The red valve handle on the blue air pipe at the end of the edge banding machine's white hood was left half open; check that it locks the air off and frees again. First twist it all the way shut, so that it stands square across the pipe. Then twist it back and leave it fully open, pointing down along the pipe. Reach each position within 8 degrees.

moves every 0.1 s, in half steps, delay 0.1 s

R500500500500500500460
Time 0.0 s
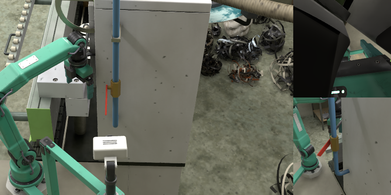C543 R454817595500600500572500430110

R502500496502500496460
R507498489507500489460
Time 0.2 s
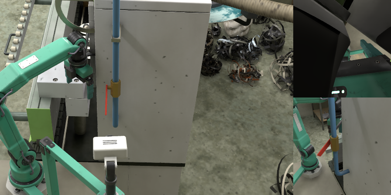C543 R454817595500600500572500430110

R514494479514498479460
R519492470519498470480
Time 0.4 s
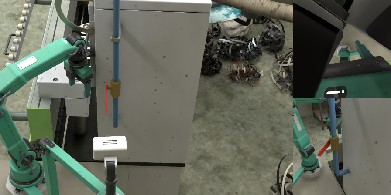C543 R455817594503600502572499430071

R521490464521498464500
R522490460520498460500
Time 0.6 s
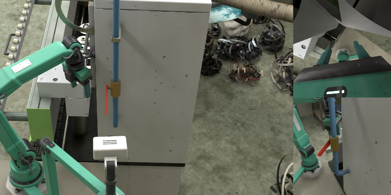C543 R457816591515598510572496431060

R522488458518498458500
R522488456516498455500
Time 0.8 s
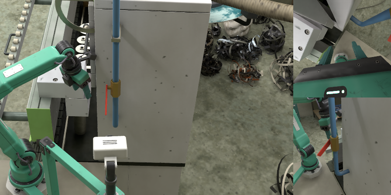C543 R458816589523596514572493431060

R520488456512500455500
R520488458510500455500
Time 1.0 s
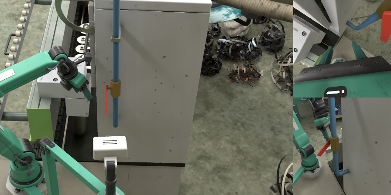C543 R460815585536592518571486431060

R520488458508500455500
R520486460505500452500
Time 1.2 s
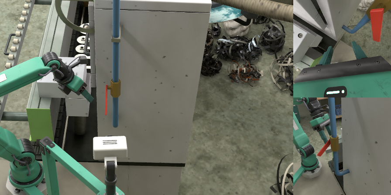C543 R461814582547586521569479430060

R520488460503502452500
R522488460500502454500
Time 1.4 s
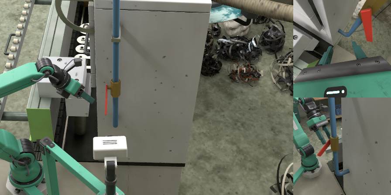C543 R463813579559578522565471430060

R522488462498504454500
R522488462496504453500
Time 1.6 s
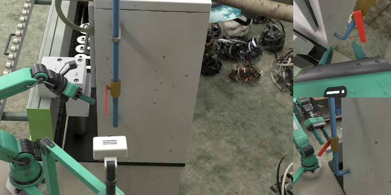C543 R465811575571567522559461429060

R523490464494504453500
R525490464492506455500
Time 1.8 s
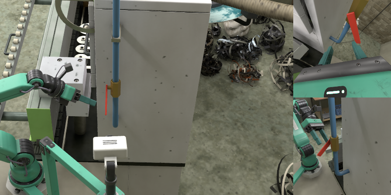C543 R467811572580557520552452429060

R527492466492506455500
R529492467490508455500
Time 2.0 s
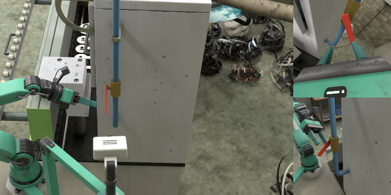C543 R469810570585549518546446429060

R527494470490506459500
R525496474491506467500
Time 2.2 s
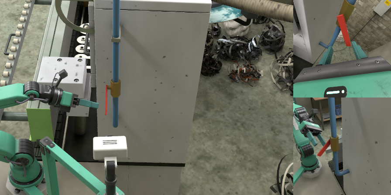C543 R472809566592535515535437430060

R516498481492504477500
R509498489
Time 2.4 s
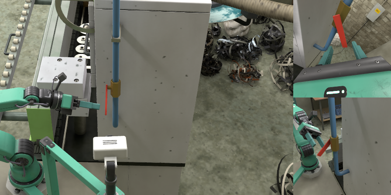C543 R473809565595529513530434431060

hold
hold
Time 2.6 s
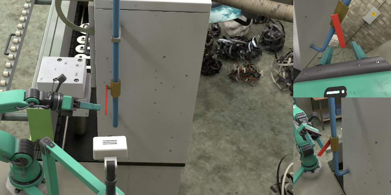C543 R474809564596526512527432432060

hold
R518506502
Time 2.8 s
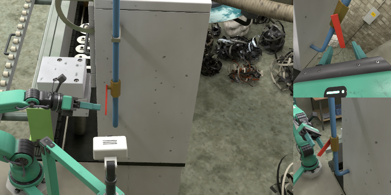C543 R474809564596526512527432432060

R536512505
R550516507
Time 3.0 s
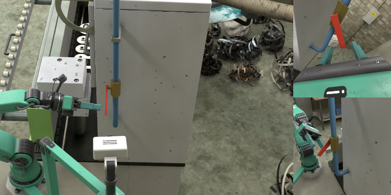C543 R476810564596526512527432432060

R548514507
R538510506
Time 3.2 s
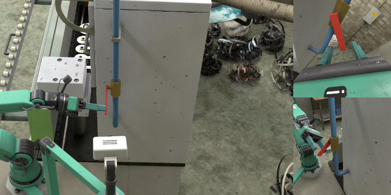C543 R480811565596526512527432432060

R524506504502500500460
R514504501502500500460
